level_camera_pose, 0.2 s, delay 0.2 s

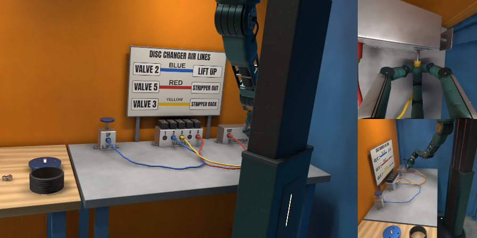R 396 454 1615, 12 87 48, 99 -12 -3, 11, tips 0 -15 152, 12 7 152, 10 -6 134. Base. Camera 1356, 2 24 97, 100 -8 0
R599614654512587548599488497011t500500500i500500500m500500500 B500500500

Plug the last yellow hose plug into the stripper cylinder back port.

R599614655512587548599489497000t500509496i490494494
